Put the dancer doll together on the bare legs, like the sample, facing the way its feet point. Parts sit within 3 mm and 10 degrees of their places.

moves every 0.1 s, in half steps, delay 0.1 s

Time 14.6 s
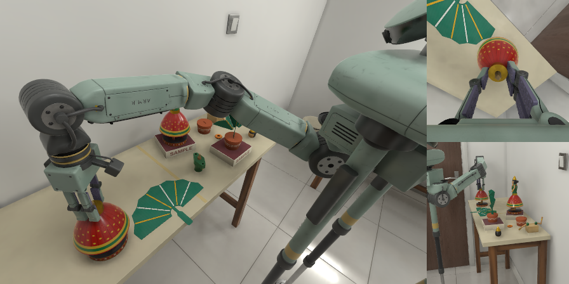C537 R443606317500600500499500400036e511557375

hold
hold
R500502500500500500511
hold
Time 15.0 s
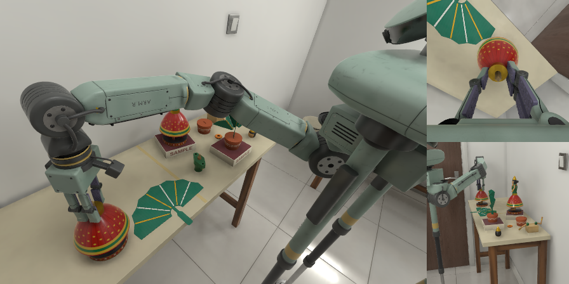C537 R443606317500600500499500400037e511557375

hold
hold
hold
hold
R500482500
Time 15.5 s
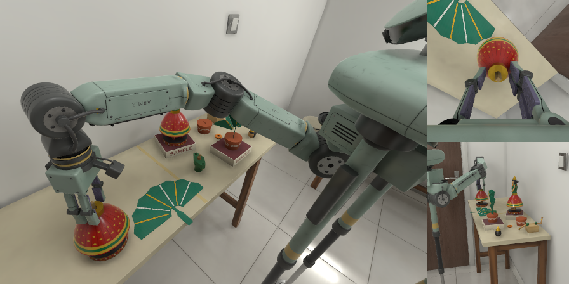C537 R443606317500600500499500400047e511557375

R504462504500500500517
R518454522500508500500
R535460547500518500500
R554484573500528500500e529480596
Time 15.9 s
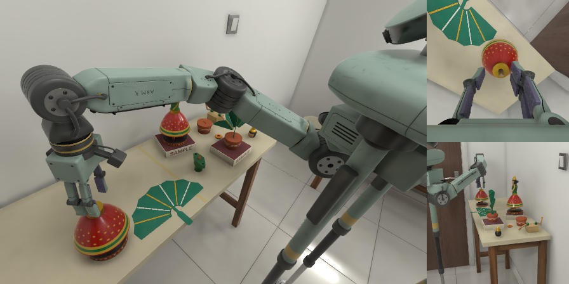C537 R447598322500600500492500400059e514552380

R567508588501536499500e535498617
R573520596500538497500e539518625
R574522598499538499500e549520621
R573524599499538499500e562506609
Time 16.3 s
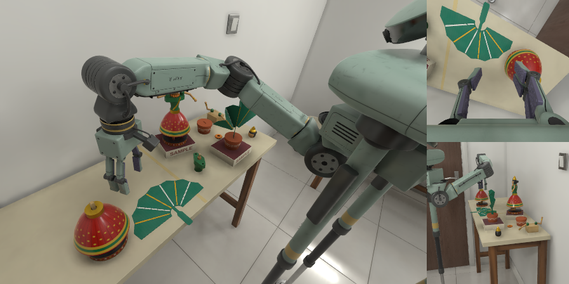C537 R461600341499600500467499406064e523554406

R574526598500540497500e570502599
R573524593500538497500e564524593
R571524595500538497500e569530589
R570524596500538497500
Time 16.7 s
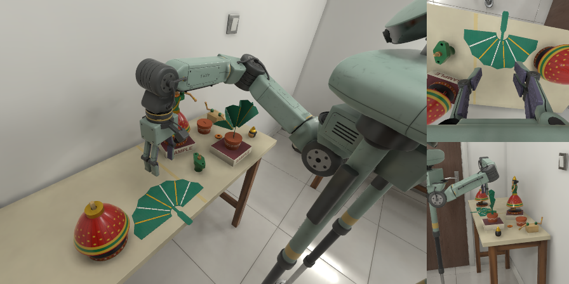C537 R477605361499600500441499419064e538557426

R573524596500538497500
R573526596501538499500
R570528593501538499500
R565530585499534499500
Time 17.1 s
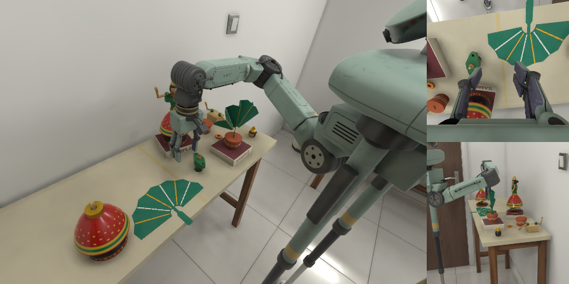C537 R492611382499600500421500439064e560559441

R554534570499528499500
R535536547501518499500
R516530520501508499500
R503518506
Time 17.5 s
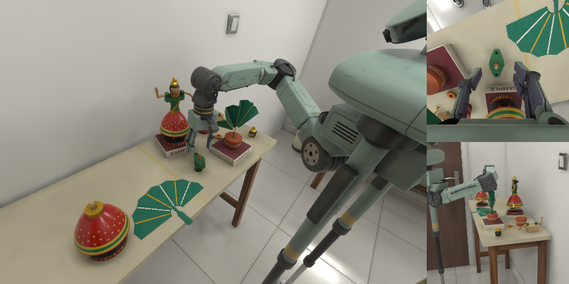C537 R500618392499600500413499450064e572562447

hold
R500500500
hold
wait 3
Re503482494
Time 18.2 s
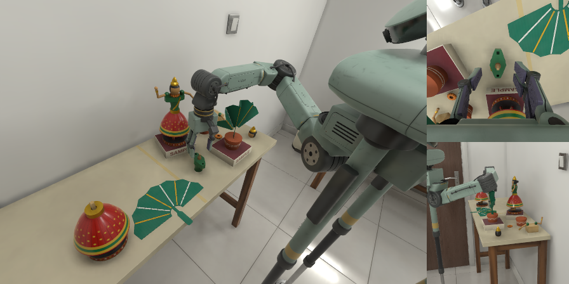C537 R500619392500600500413500450064e572563447

Re513450485
Re516432477
Re517428471
Re515428467
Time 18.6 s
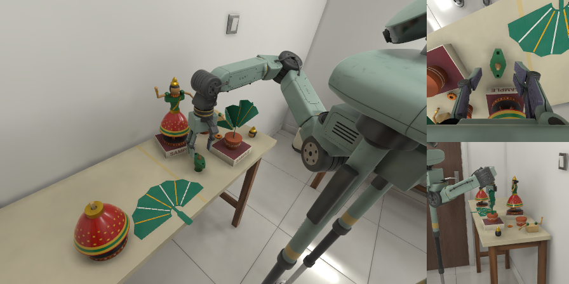C537 R500619392500600501413500450064e575550443

Re514432465
Re511448471
hold
hold
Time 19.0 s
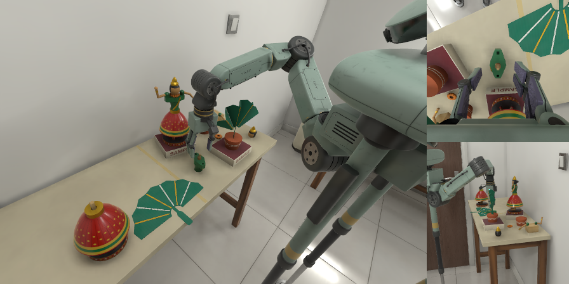C537 R500619392500600501413500451064e577540437

R500516500500500500487e494520511
R501534499e488544525
R501548499e485558531
R501550501e482562528
